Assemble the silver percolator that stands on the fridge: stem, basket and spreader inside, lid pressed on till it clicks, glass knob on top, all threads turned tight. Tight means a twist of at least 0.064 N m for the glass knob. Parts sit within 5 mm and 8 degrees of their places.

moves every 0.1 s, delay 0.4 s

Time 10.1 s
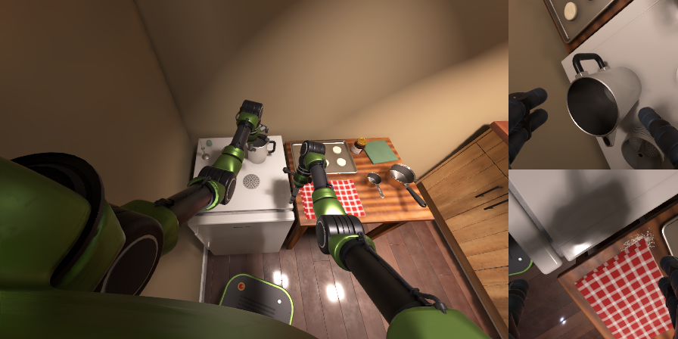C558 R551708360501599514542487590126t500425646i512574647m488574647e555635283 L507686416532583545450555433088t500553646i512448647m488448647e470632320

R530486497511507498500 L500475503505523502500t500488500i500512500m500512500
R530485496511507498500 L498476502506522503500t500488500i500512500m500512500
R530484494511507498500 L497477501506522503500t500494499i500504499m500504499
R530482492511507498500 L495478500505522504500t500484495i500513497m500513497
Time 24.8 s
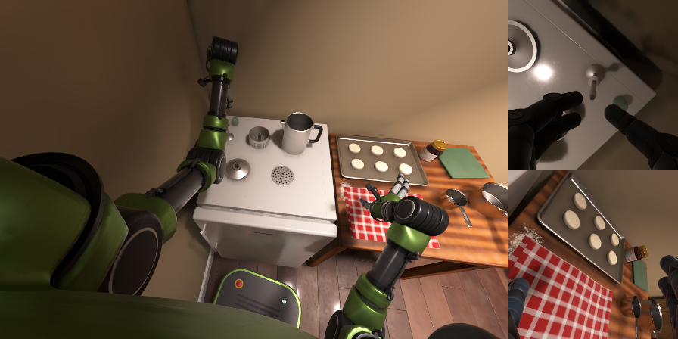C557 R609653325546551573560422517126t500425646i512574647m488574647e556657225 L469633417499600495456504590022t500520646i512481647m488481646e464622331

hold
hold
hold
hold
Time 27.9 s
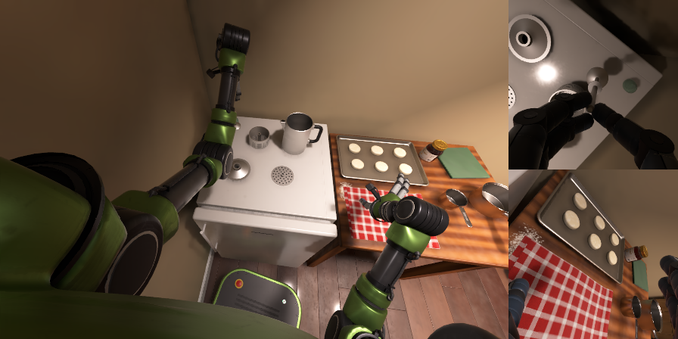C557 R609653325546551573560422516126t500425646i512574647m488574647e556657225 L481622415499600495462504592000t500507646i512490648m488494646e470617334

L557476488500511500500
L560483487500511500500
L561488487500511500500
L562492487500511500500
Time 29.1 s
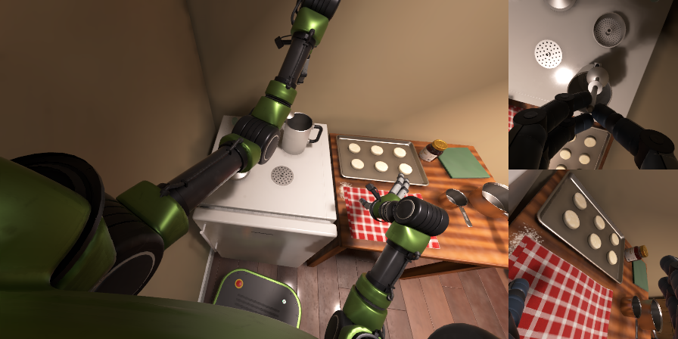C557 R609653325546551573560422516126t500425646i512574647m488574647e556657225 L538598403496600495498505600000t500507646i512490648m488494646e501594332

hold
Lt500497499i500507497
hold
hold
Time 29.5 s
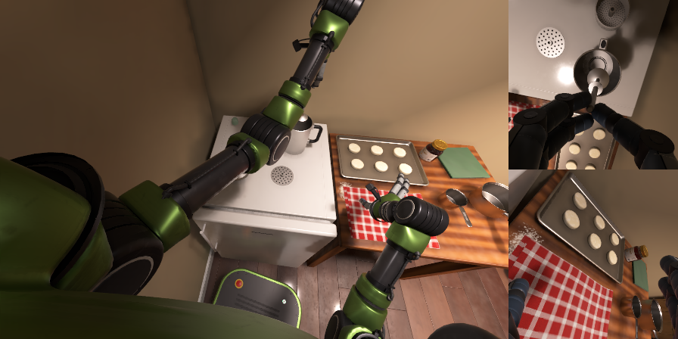C557 R609653325546551573561422516126t500425646i512574647m488574647e555657225 L548600401496600495504505600000t500507646i512490648m488494646e505592330

hold
L497500500
hold
L498499499
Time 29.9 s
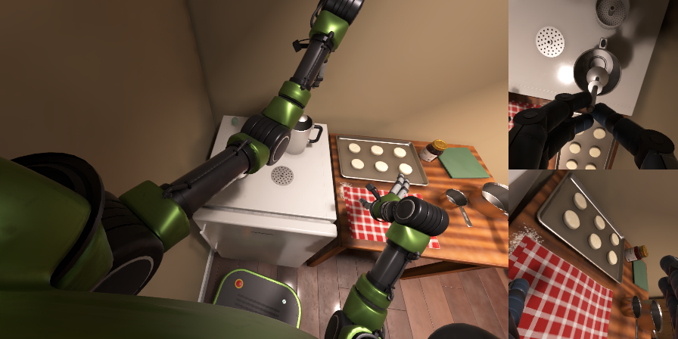C557 R609653325546551573561422516126t500425646i512574647m488574647e556657225 L548600401497600495504505600000t500507646i512490648m488494646e505592329

hold
hold
L499509499
L499521500500500501500
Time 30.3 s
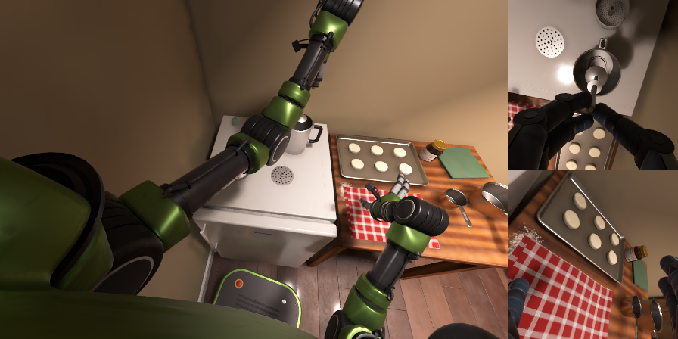C557 R609653325546551573561422516126t500425646i512574647m488574647e556657225 L548600401497600495504505600000t500507646i512491648m488494646e505592330

L500536501500500502500
L500545501499500502500
L500551500
R499499499 L499553500
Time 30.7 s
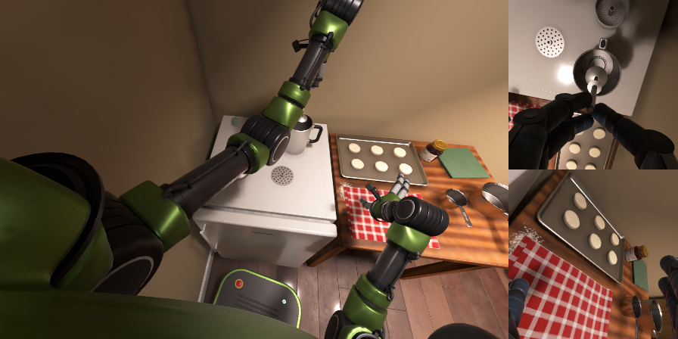C557 R609653325546551573561422516126t500425646i512574647m488574647e555657225 L548600401497600496504505600000t500507646i512491648m488494646e505593329

L499553500
L498551499
L499543499
L499533499
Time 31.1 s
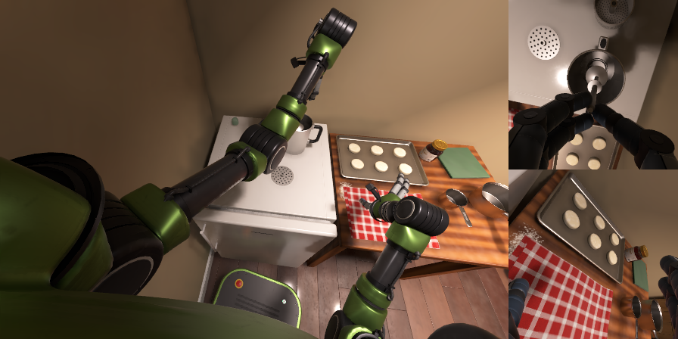C557 R609653325546551573561422517126t500425646i512574647m488574647e556657225 L548615401494600494504506600000t500507646i512491648m488494646e503600327

L499519499
hold
hold
L499500499
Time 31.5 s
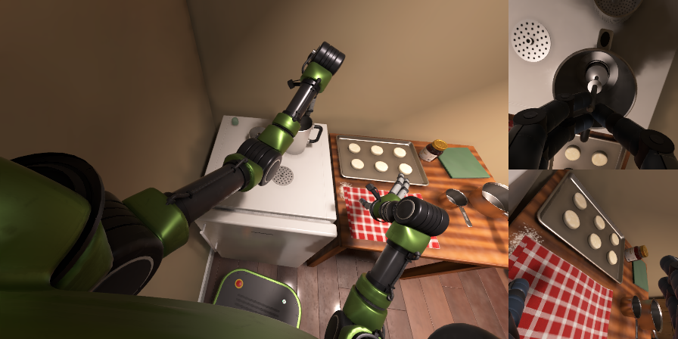C557 R609653325546551573561422517126t500425646i512574647m488574647e556657225 L548633402494600494504506600000t500507646i512491648m488494646e501608324

hold
hold
hold
L498502499
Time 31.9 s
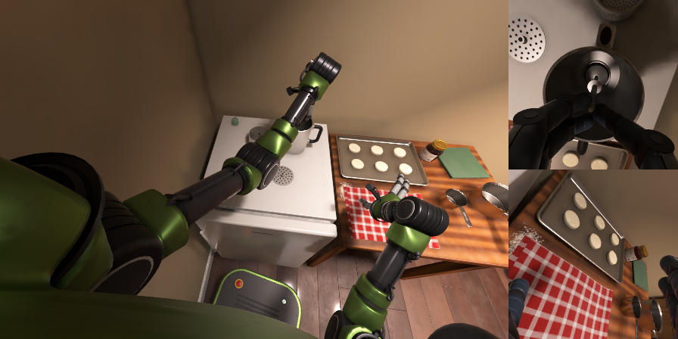C557 R609653325546551573561422516126t500425646i512574647m488574647e555657225 L548638402495600494504506600000t500507646i512491648m488494646e500611323

L498505499
L498507499
L498507499
L498507499
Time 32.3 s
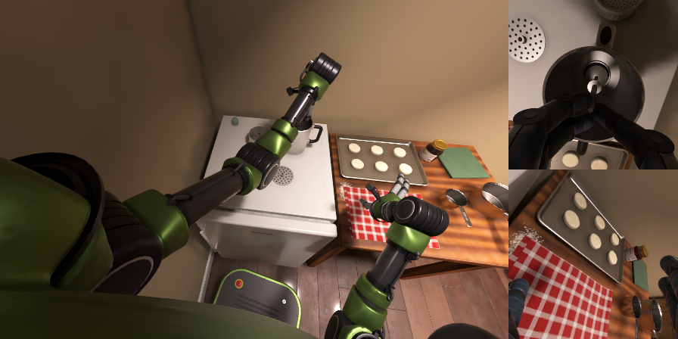C557 R609653325546551573561422516126t500425646i512574647m488574647e556657225 L548638402495600494504506600000t500507646i512491648m488494646e500611323

L498507499
L499505499
hold
L499502499
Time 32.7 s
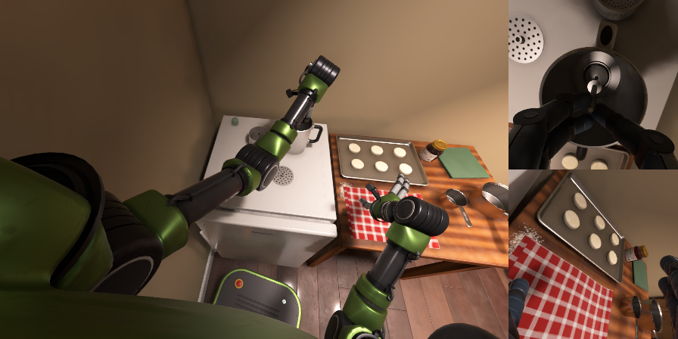C557 R609653325546551573561422516126t500425646i512574647m488574647e556657225 L548641402495600494504506600000t500507646i512491648m488494646e500612322

hold
hold
L499499499
L499499499
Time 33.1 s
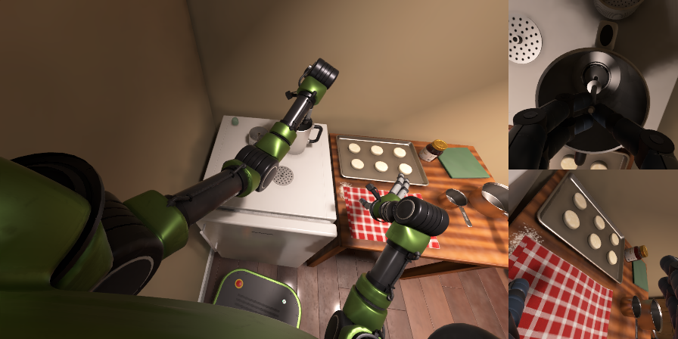C557 R609653325546551573560422516126t500425646i512574647m488574647e556657225 L548642402495600495504506600000t500507646i512491647m488494646e499612322

hold
hold
L499499499
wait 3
Lt500498499i500504498
Lt500499500i500501500
Lt500501500i500499500m500499500
Lt500502500i500498500m500497500
Lt500504500i500497500m500496500
Lt500506499i500496499m500495500
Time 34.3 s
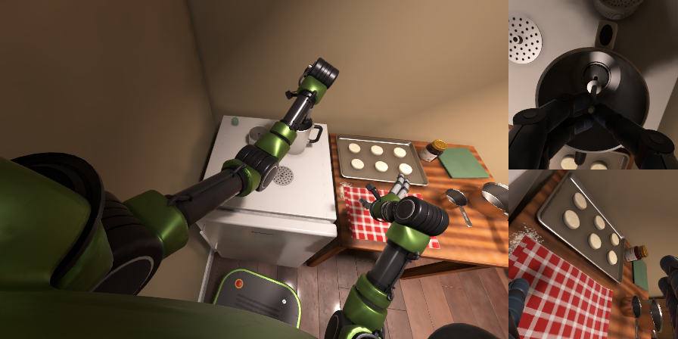C557 R609653325546551573561422516126t500425646i512574647m488574647e556657225 L548642402495600494504506600000t500508646i512491647m488494646e499612322

Lt500511499i500491499m500490500
Li500493500m500492501
Lt500506500i500495500m500493501
Li500499500
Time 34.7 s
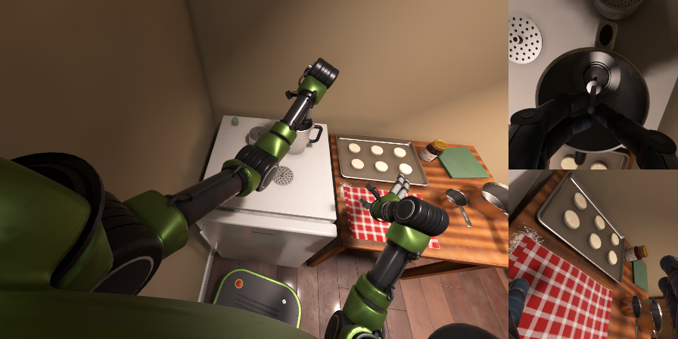C557 R609653325546551573561422516126t500425646i512574647m488574647e556657225 L548642402495600494504506600002t500510646i512489648m488492646e499612322

hold
hold
L499490499t500502500i500498500m500497500
L497481500
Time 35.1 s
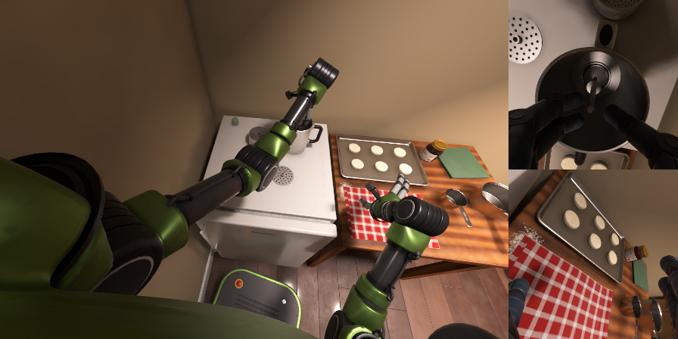C557 R609653325546551573561422516126t500425646i512574647m488574647e556657225 L548642402495600494504506600020t500520645i512481647m488483646e499612322

L487476504501498500500m500498500
L474479510501495500500
L457485518501492499500
L446491523501490499500
L438498523502489498500
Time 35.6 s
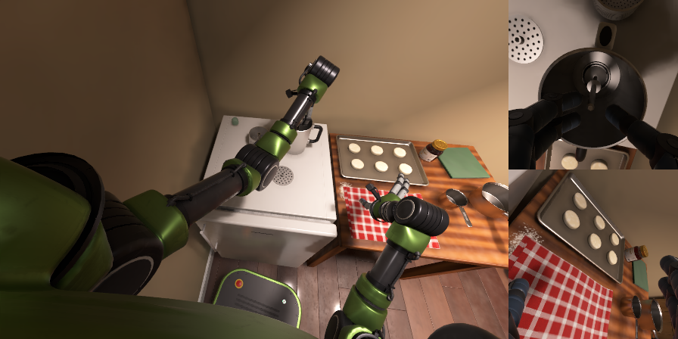C557 R609653325546551573561422517126t500425646i512574647m488574647e556657225 L548639402495600494504506600024t500521646i512480647m488480646e500611323

L436506519502490499500
L438518508502491499500
L443529497502492499500
L454543490503493499500
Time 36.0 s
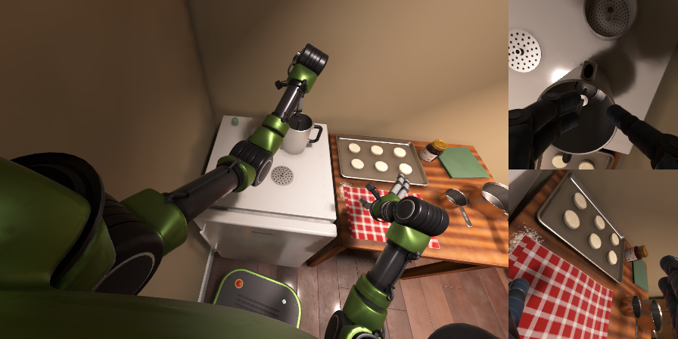C557 R609653325546551573561422516126t500425646i512574647m488574647e555657225 L536634407496600495496504600025t500522646i512479647m488480647e494612326

L465551488503495499500
L479550490502497499500
L488542494
L496526497
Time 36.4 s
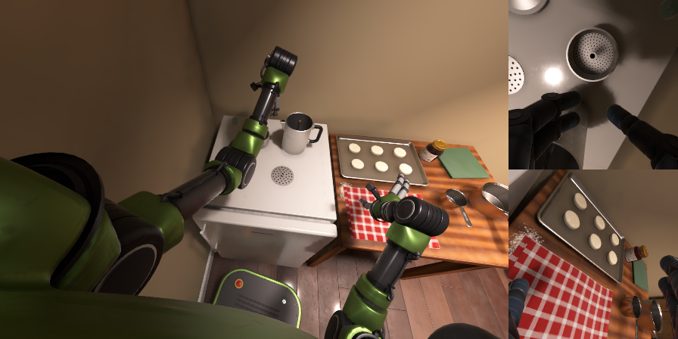C557 R609653325546551573560422517126t500425646i512574647m488574647e556657225 L515639412498600497485502599025t500522646i512479647m488480647e483620326

hold
hold
hold
hold
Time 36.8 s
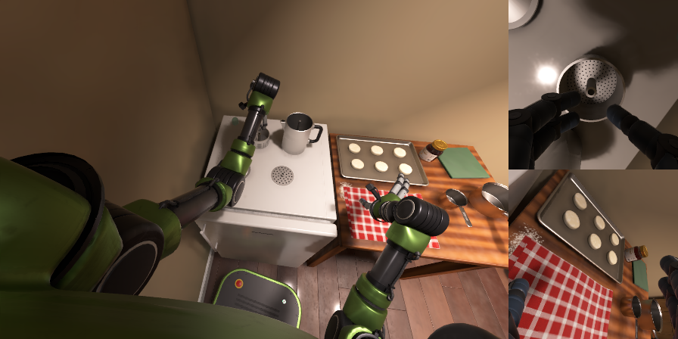C557 R609653325546551573560422517126t500425646i512574647m488574647e556657225 L506656409500600500480500598025t500522646i512479647m488480647e476632318

L499499499
L499502499
L501512499
L502522500
L502527500
L501525500
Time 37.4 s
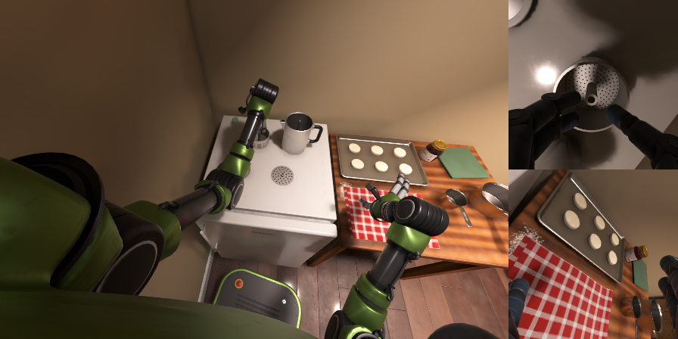C557 R609653325546551573560422516126t500425646i512574647m488574647e556657225 L505659409500600500480500598025t500522646i512479647m488480647e476633317

L500516499
hold
hold
hold
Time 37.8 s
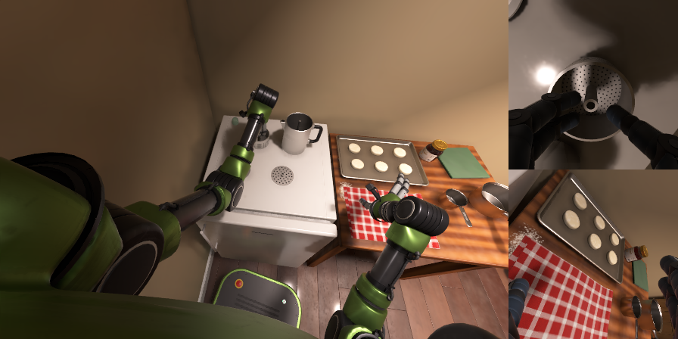C557 R609653325546551573560422517126t500425646i512574647m488574647e556657225 L506665409500600500480500598025t500522646i512479647m488480647e475634316

hold
hold
L500499499
hold
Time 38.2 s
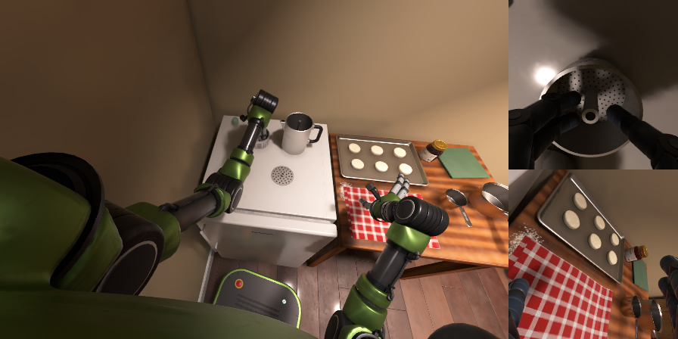C557 R609653325546551573560422517126t500425646i512574647m488574647e556657225 L506669409500600500480500598025t500522646i512479647m488480647e475634315

hold
L500499499t500495500i500506500m500505500
hold
Lt500495500i500506500
Lt500495500i500506500m500505500
Lt500495500i500506500m500505500
Lt500495500i500506500m500505500
Lt500495500i500506499m500505500
Lt500500499i500501499m500505500
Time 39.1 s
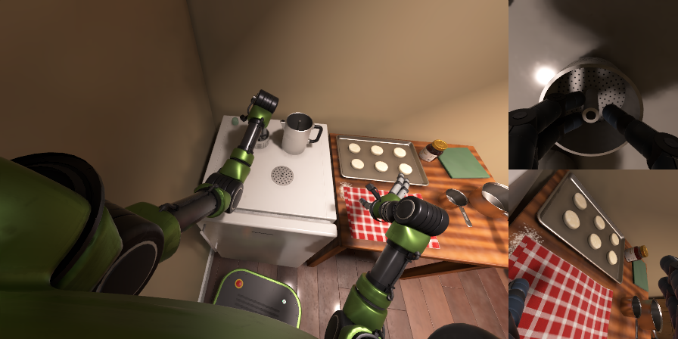C557 R609653325546551573560422517126t500425646i512574647m488574647e556657225 L506669409500600500480500598016t500518646i512484647m488484647e475634315

Lt500497498i500503498m500502499
Lt500494497i500506498m500503498
Lt500492497i500506498m500503498
hold
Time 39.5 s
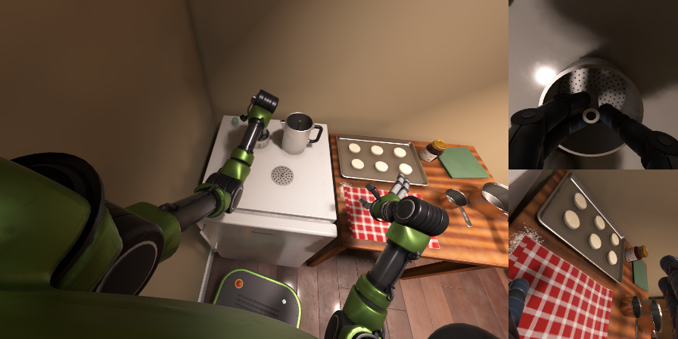C557 R609653325546551573560422516126t500425646i512574647m488574647e556657225 L506669409500600500480500598007t500513646i512489647m488489647e475634315

L499493499
L500481499t500494498m500504498
L500465500
L501451500
L501442500499500499500
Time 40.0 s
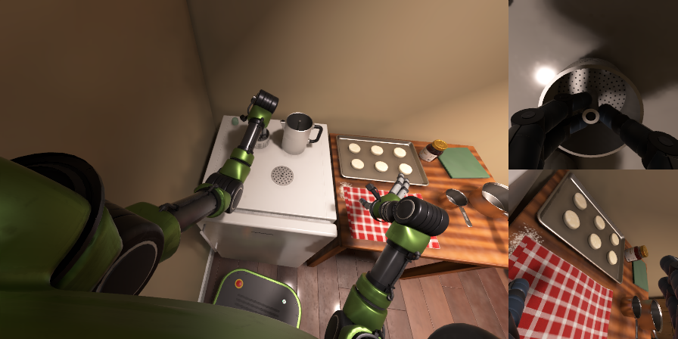C557 R609653325546551573560422517126t500425646i512574647m488574647e556657225 L506669409500600500480500598006t500512645i512490647m488489646e475634315

L503438500
L505437502499501500500
L508437503499502500500
L513440505499502500500
